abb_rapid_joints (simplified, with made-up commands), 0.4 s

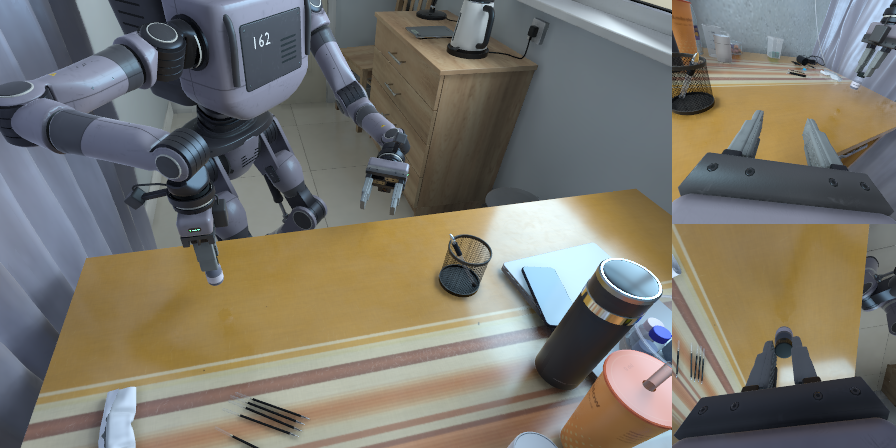R joints 64 85 -66 102 -93 88 152, 375 -485 112, 1 0 -100, -70 71 -1, 24. L joints 38 -2 -42 64 -93 39 -65, 534 -138 76, 28 -94 -21, -96 -29 1, 56. Torso joints 308. Camera 811 -779 624, -39 64 -66, 84 54 3
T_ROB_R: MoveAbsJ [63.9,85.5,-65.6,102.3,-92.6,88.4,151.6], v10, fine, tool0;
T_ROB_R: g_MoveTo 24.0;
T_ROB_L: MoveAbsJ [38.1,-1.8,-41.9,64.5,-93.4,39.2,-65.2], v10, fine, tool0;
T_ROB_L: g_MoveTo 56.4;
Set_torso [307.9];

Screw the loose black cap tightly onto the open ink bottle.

T_ROB_R: MoveAbsJ [59.4,95.4,-68.0,96.3,-88.6,80.9,148.8], v300, fine, tool0;
T_ROB_R: g_MoveTo 0.0;
T_ROB_L: MoveAbsJ [38.1,-1.8,-42.0,64.5,-93.5,39.2,-65.2], v10, fine, tool0;
